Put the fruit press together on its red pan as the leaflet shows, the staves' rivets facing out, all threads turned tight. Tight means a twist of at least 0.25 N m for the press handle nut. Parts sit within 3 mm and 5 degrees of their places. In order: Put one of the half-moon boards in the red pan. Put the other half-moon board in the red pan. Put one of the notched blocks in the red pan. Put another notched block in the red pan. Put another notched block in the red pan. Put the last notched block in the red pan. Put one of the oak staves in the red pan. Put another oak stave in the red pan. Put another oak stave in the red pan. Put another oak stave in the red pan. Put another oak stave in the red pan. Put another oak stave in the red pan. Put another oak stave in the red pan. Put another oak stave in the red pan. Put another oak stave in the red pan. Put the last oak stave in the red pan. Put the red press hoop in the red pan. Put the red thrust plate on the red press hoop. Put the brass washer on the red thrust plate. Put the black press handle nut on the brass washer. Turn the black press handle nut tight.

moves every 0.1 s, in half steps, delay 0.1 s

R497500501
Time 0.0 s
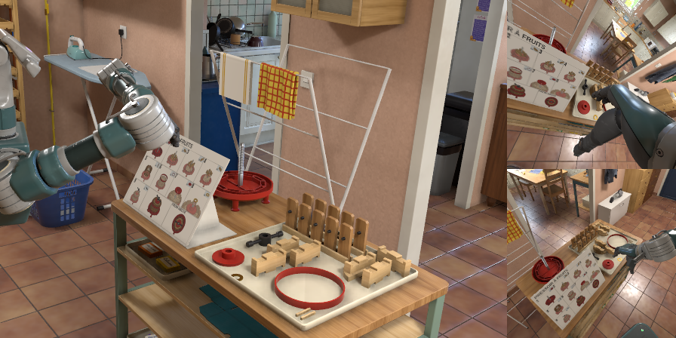C520 R436640669499600501592500538096t515488623i521606624m504606625r487607622l472604602e445600582

R497494501
R497480501e500482500
R496462503e500464500
R496450503e500456500
R496452500e500458500
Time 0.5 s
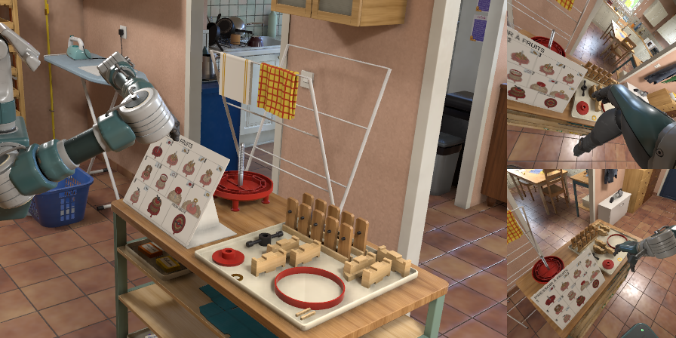C520 R436634669499600501593500538096t515488623i521606624m504606625r487607622l472604602e445596582

R497454501e501458498
R497462501e503460499
R497478501e504472500
hold
hold
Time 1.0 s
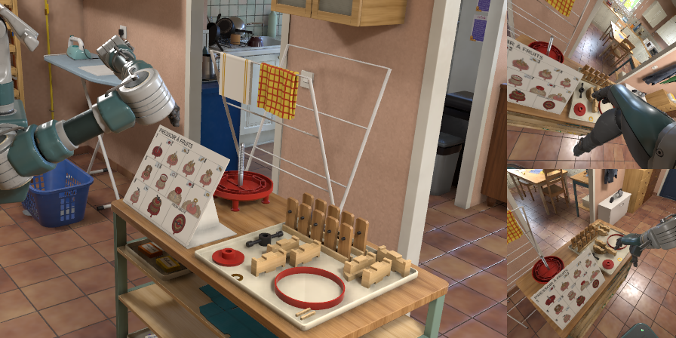C520 R436625669499600501592500538096t515488623i521606624m504606625r487607622l472604602e445585582

hold
hold
hold
B501499502
B502498508
B505495517
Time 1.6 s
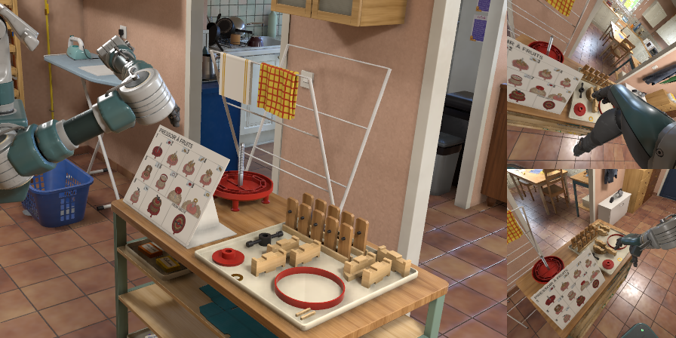C520 R436625669499600501592500538096t515488623i521606624m504606625r487607622l472604602e445585582

B508493527
B511491536
B513489543
B516487550
B518485557
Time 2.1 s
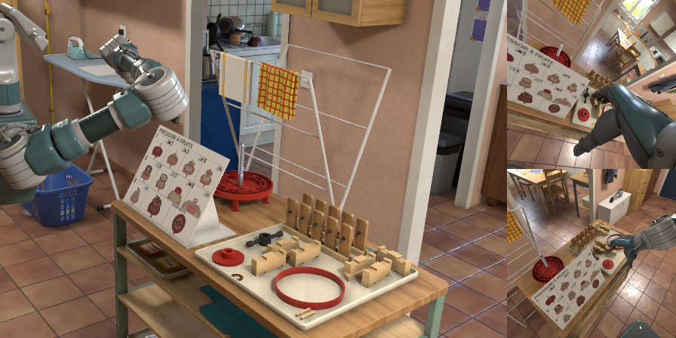C520 R435625677499600501588500548096t515488623i521606624m504606625r487607622l472604602e453585592

B520484563
B521483569
B523482574
B524481578
B525480581
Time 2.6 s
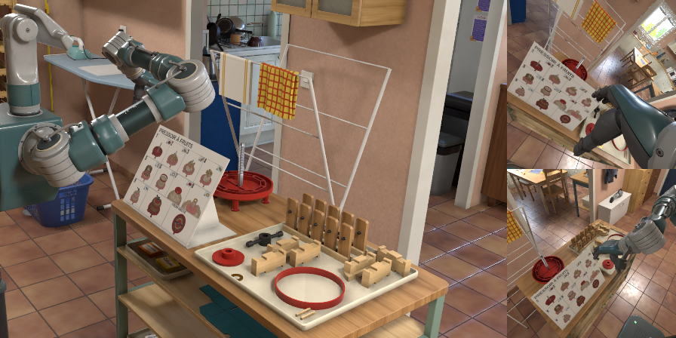C520 R429625694499600500574500567096t515488623i521606624m504606625r487607622l472604602e467585616

B526479583
B527479584
B527479584
B526480584
B526480583
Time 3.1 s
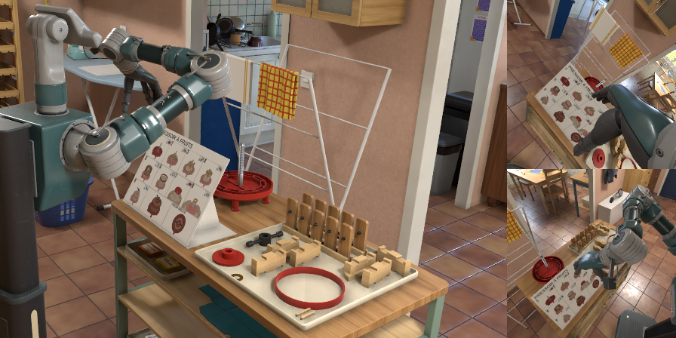C520 R417625713499600500551500586096t515488623i521606624m504606625r487607622l472604602e476585650

B525480580
B524481577
B522482572
B521483567
B519484562
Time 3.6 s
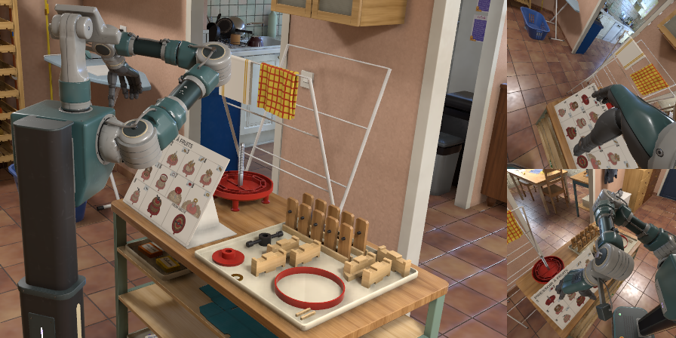C520 R400625728499600500524500597096t515488623i521606624m504606625r487607622l472604602e475585684

B517486556
B515488548
B512490540
B510491532
B507493524
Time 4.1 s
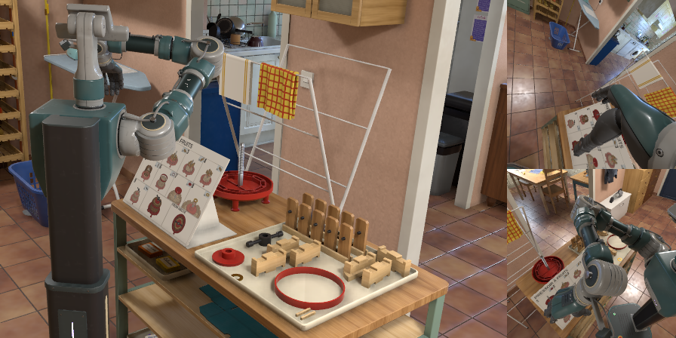C520 R386625734499600500504500600096t515488623i521606624m504606625r487607622l472604602e468585706

B505496515
B502498507
hold
hold
hold
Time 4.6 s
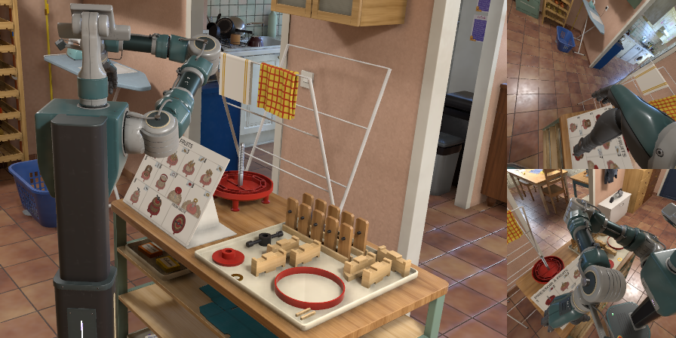C520 R382625735499600500499500600096t515488623i521606624m504606625r487607622l472604602e466585712

hold
hold
hold
hold
E499500
E487501
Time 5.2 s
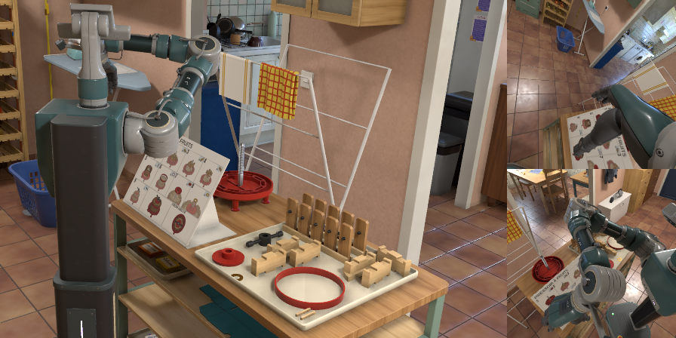C520 R383625735499600500499500600096t515488623i521606624m504606625r487607622l472604602e467585712

E463504
E431507
E398510
E371513
E353514
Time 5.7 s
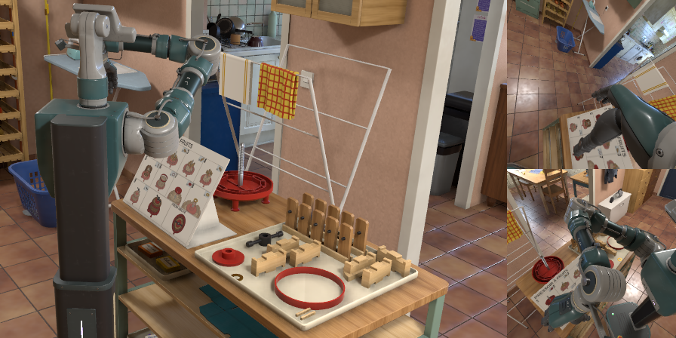C520 R383625735499600500499500600096t515488623i521606624m504606625r487607622l472604602e467585712

E346515
E349515
E363514
E387511
E419508
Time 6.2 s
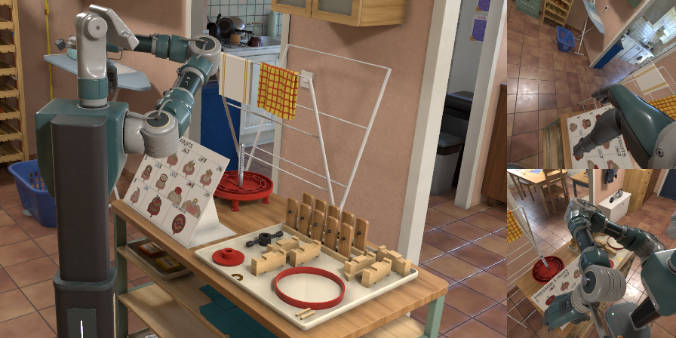C520 R383625735499600500499500600096t515488623i521606624m504606625r487607622l472604602e466585712

hold
hold
hold
hold
hold
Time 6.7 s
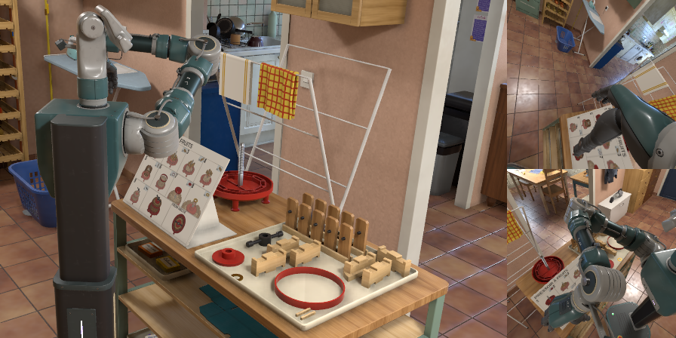C520 R383625735499600500499500600096t515488623i521606624m504606625r487607622l472604602e466585712

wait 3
Rr500497501
Ri501500500m501500500r500476499l501488505
Ri502500500m502500500r501442481l505457504
Ri502500500r502441455l507438480
Rr503464451l505452456
Rl503480459
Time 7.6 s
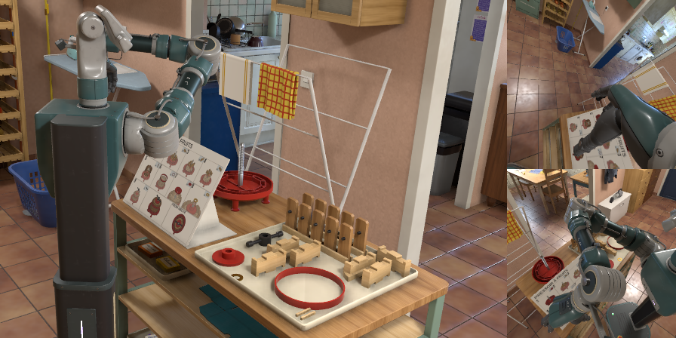C520 R383625735499600500499500600096t515488623i523605624m506606625r489549601l476558604e466585712

hold
Rr500500497l500501492
R502496496t500504501i500493501m500496500r500501496
R512486496t500509501i500488501m500491500r500501496
R533482494500498500500t500511501i501486501m500488500
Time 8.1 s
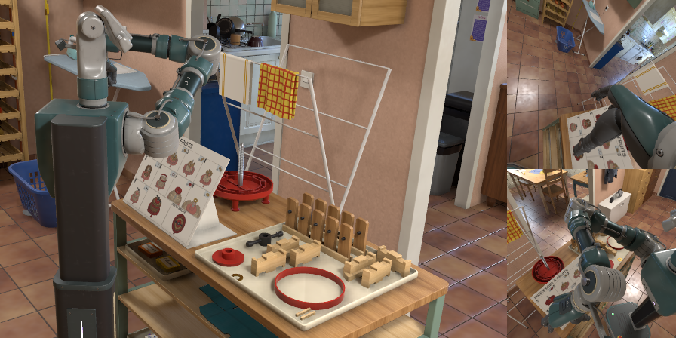C520 R383625735499600500499500600096t515489623i523603625m506605625r490539569l479539561e467585712

R569494489499494502500t500513500i501488500m500488500
R601508485499492502500t500512500i500489500m500488500
R622518482499492502500t500512500i500489500m500488500
R629522481499490502500t500513500i500490500m501488500e634554431
R629524481499488502500i500495500m501490500e635560412
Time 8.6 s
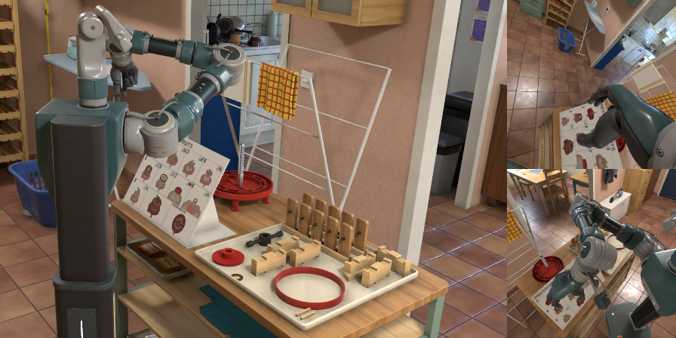C520 R403624733498600500494500600061t515508624i524582626m506586625r490540566l478539560e488591704

R629524481499486502500t500503500i500497500m500495500e628570397
R629526481498486504500t500502500m500497500e615576381
R627528478498486504500t500504499i500496499m500498499r500500499l501500499
R627528474500486504500t500499500i500499500m500499500r499500500
R625530469500484504500t500501500r499500500
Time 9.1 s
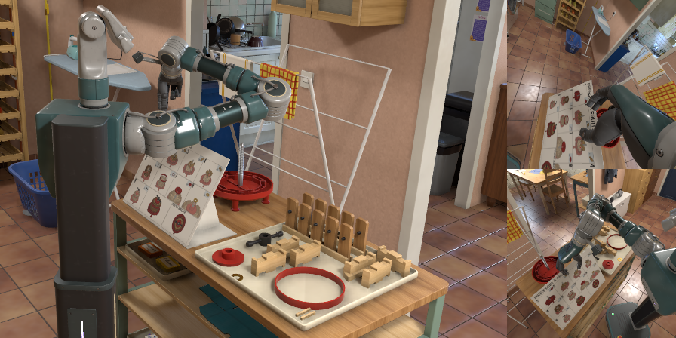C520 R438631728494600499482500598043t515517624i524575625m506576625r490540566l479539560e519609676

R625534464498484504500r500500501
R622536459498484504500t500501500r501500500
R619538456499484502500
R617540450499484502500e492542361
R616542448498484504500e483540381
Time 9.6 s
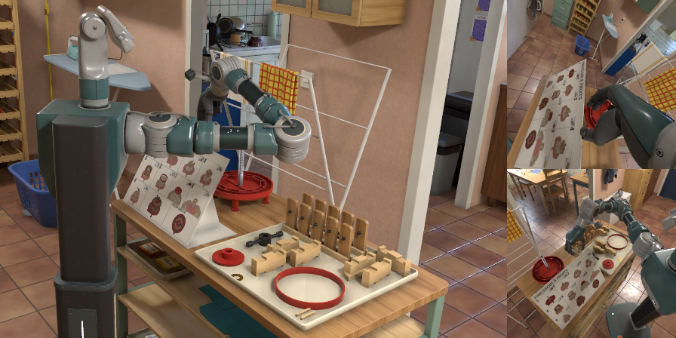C520 R472641719491600497468500595043t515518624i524575626m506576625r490540566l479539559e529624636

R613544444498484504500e477536396
R610550441498484504500e473530411
R607552440499484502500e473526424
R602558440499484502500e475522440
R598568440497484501500
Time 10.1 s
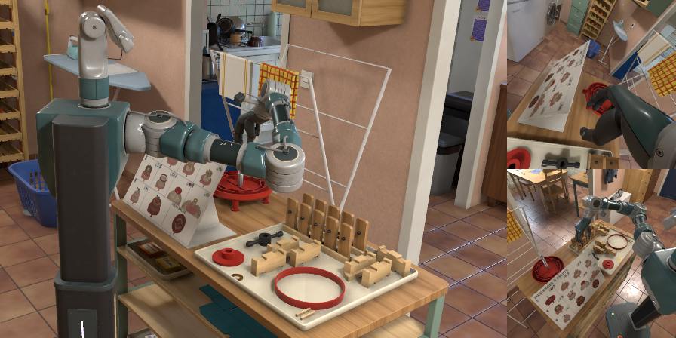C520 R502653704487599495455499589043t515518624i524575626m506576625r491540566l479539559e523633610

R591576442497484501500
R583588445497484501500
R573598448497486501500e490514483
R562606449497488501500e493516491
R551610454497488501500e496516498
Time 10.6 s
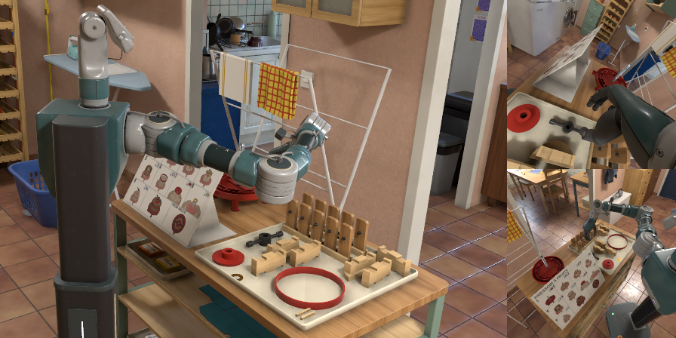C520 R526675689486599491444500583043t515518624i524575626m506576625r491540566l479539559e518637600

R540610460500490500500e498516504
R526598467500492500500e500516506
R515580474498494499500e500516506
R509558484
R504538491
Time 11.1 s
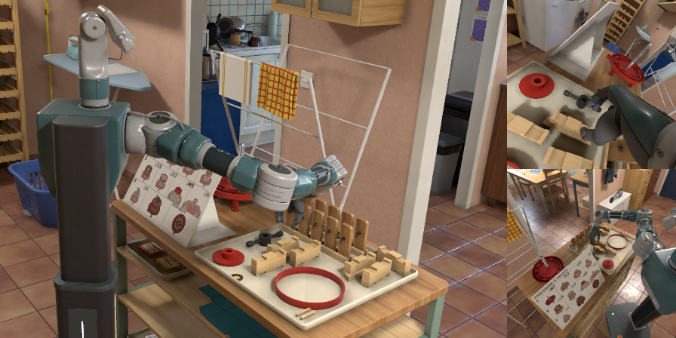C520 R536702678485598488437499578043t515518624i524575626m506576625r491540566l479539559e517641600

R502516496
hold
hold
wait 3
R496498500
hold
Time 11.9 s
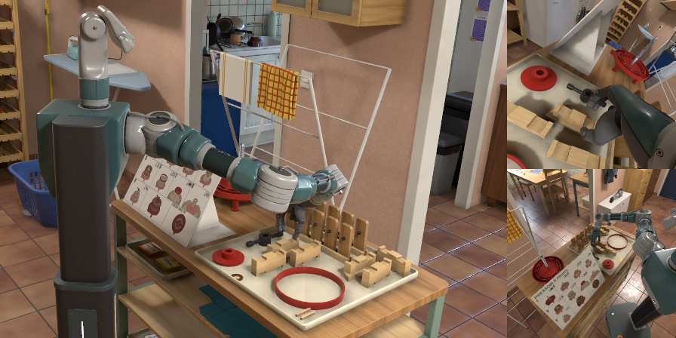C520 R537707677485598488437500577043t515518624i524575626m506576625r491540566l479539559e517642601

hold
R500508500i500498500m500499500
R504518502500498500500t500504500i500494500m500495500
R505528504m500495500
R503534503t500504500i500494500m500495500
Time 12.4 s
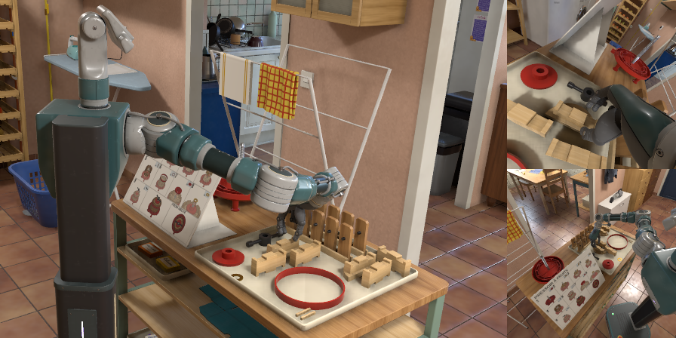C520 R538709677485598488436500577037t515520624i524572626m506573625r491540566l479539559e518642601

R501532503t500504500i500494500m500495500
R499524502t500504500i500494500m500495500
R497514501t500504500i500494500m500495500
Rt500504500i500498500m500495500
R498500499t500504500m500495500
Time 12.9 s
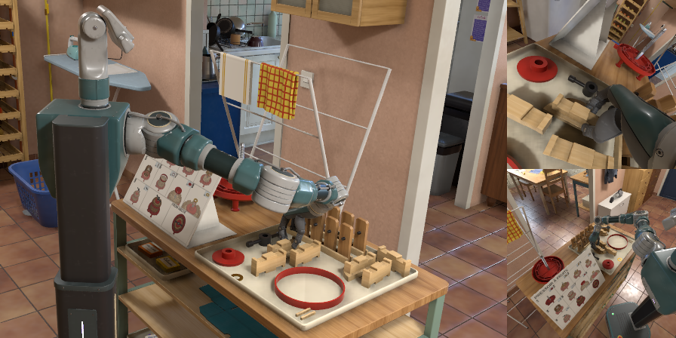C520 R538716678485598488436500577024t515525624i524563626m506565625r491540566l479539559e519644604

Rt500499500m500495500
Rt500503499i499496499m500498499
Rt500511497i499493498m500496497r499501498l500501499
Rt501518495i499490497m499494496r500500497l500500497
Rt501519495m499492497r500500497
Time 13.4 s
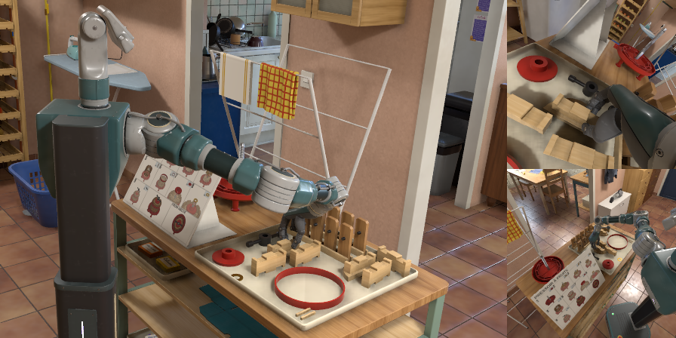C520 R538716678485598488436500577020t515527624i524562625m507562625r490540565l479539559e519644604

R497496501i498490497r500500497l501500497
R497480501t502518495r500500497
R497456501r500500497l501501498
R497426503500506500500r500500497l500500498
R496404509499514502500
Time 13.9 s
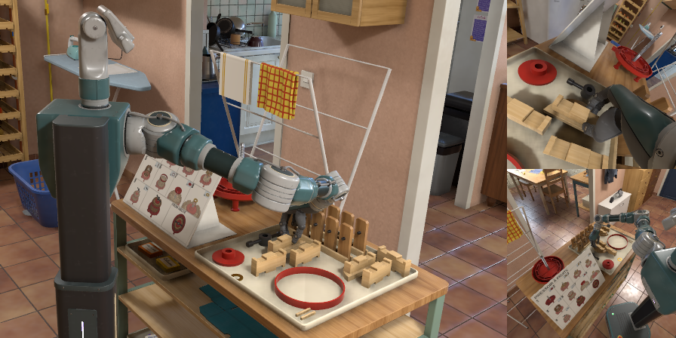C520 R538710678485598488436500577019t515528624i523562626m506562625r490540560l479540554e519643603

R495390524497524501500r500501497l500500498e498482488
R494390541497532501500e502484496
R493406566499538502500e510484513
R490428589499542502500r499501499l500501499e520480532
R488460605499544502500e523484544
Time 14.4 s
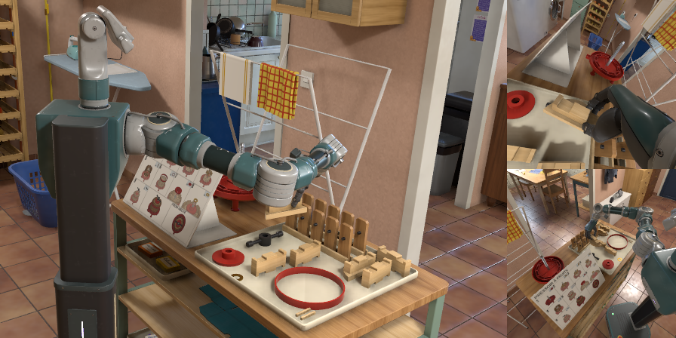C520 R537684689482598492459500591019t515528624i523562626m506562625r491541557l479540552e518638600

R486484613499546502500e526486554
R486502613499548502500r500502499l500501499
R487510611499550502500
R487512611501552503500
R486516609502552501500
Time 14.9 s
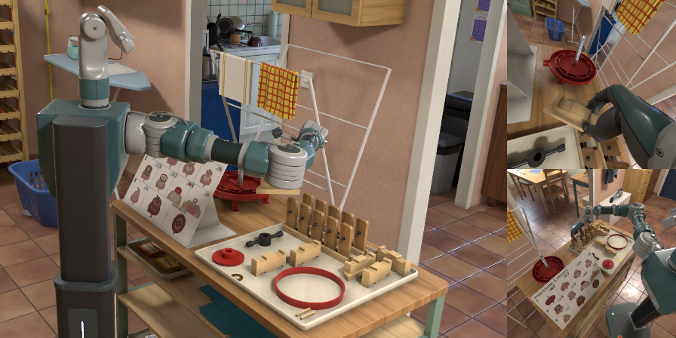C520 R534682719478597499501501600019t515528624i523562626m506562625r490543556l478541551e525632613

R486518609500550500500
R486520609500550500500
R486524609502550501500
R484526608502550501500
R480526608500548500500
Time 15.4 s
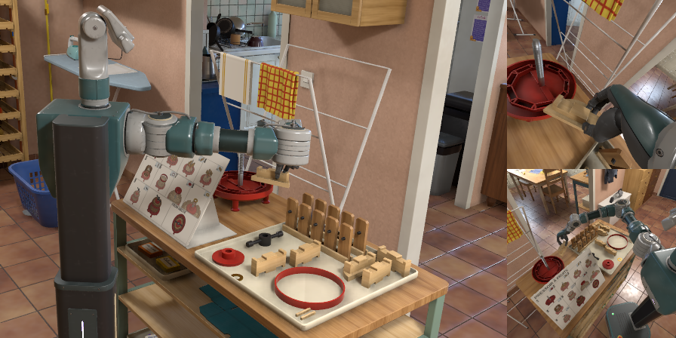C520 R531687748478597510545501589019t515528624i523562626m506562625r490543556l478541551e529626636

R473526608501546498500
R461528603503542499500
R447526593503538499500
R438522572501530498500
R437516550501524498500
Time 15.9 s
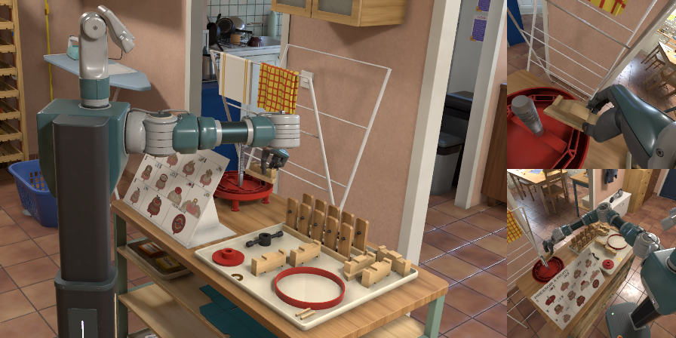C520 R520694776482597518574501567019t515528624i523562626m506562625r490543556l478541551e525626667

R447510528
R462506515502506501500
R481502505e491482522
R491498501
hold
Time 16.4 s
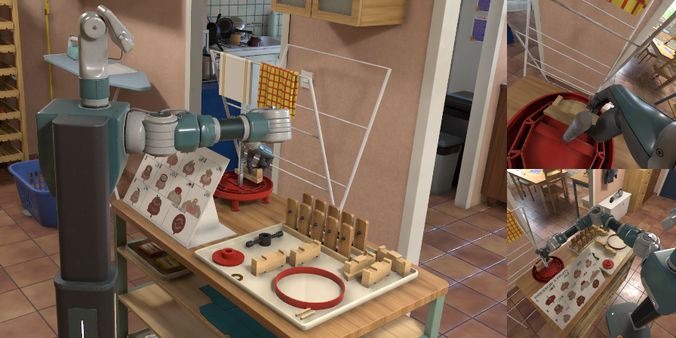C520 R511697782484597520580501560019t515528624i523562626m506562625r490543556l478541551e519626679

hold
hold
hold
R500498496
R500498494
hold
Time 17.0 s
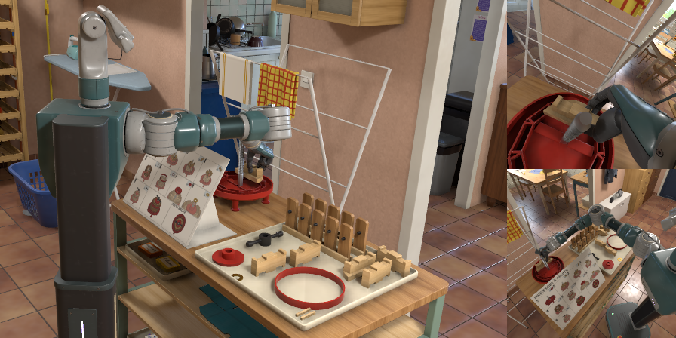C520 R511697782484597520580501560019t515528624i523562626m506562625r490543556l478541551e519625679

hold
hold
R494498498
R491502494503500499500
R490504492
R490506492504500500500
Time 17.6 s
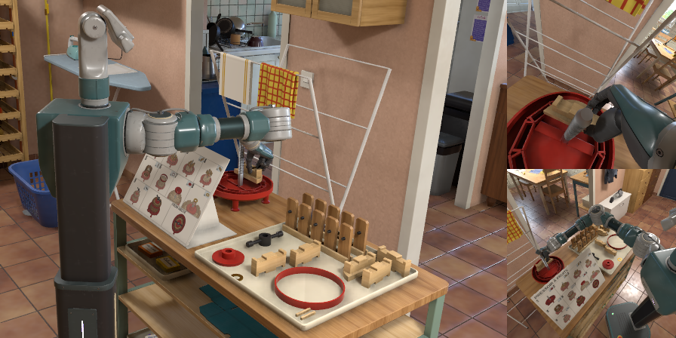C520 R510698782484596521580500560019t515528624i523562626m506562625r490543556l478541551e519625679

R491506494
R490506494504500500500
R491506494
R496508494
R497510497
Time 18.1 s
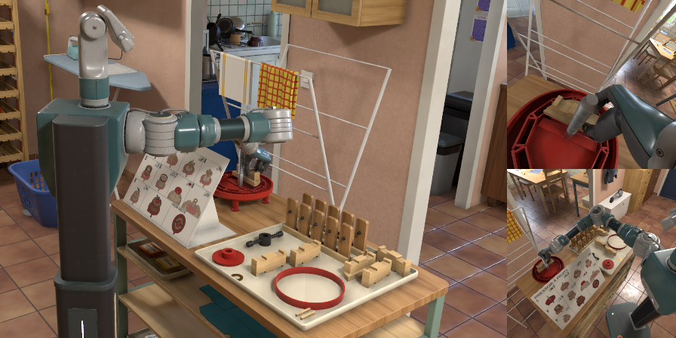C520 R508700781484596524580498560019t515528624i523562626m506562625r490543556l478541551e520626678

R497510497
R496508498
R499508497
R499508497
R497508497
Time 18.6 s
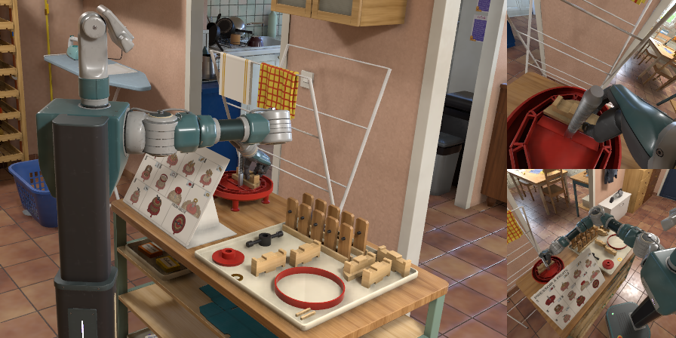C520 R508703780484596524580498560019t515528624i523562626m506562625r490543556l478541551e519627679

R495506496
R497506497
R497504497
hold
R497500497
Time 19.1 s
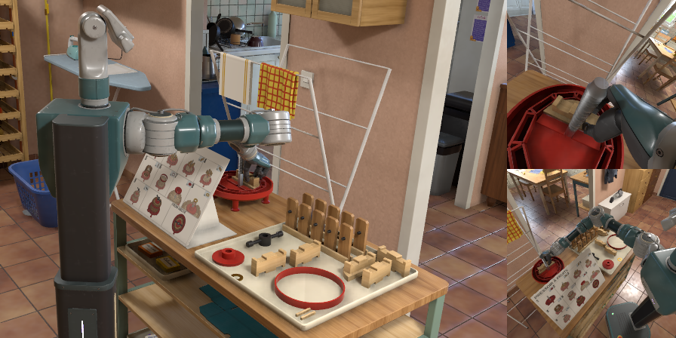C520 R508705780484596524580498560019t515528624i523562626m506562625r490543556l478541551e519628679

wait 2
Rt501513497i499493498m500495498
R499498497t500504499i500498499m500498499
R499494497t500499500i500501500m500501500
R498490499t500499500i500501500m500501500
R496472498t500498500i500502500m500502500
R499454493500498500500t500498500i500502500m500502500
R504446465498494499500t500494500i500508500m500507500r500499502l500499501
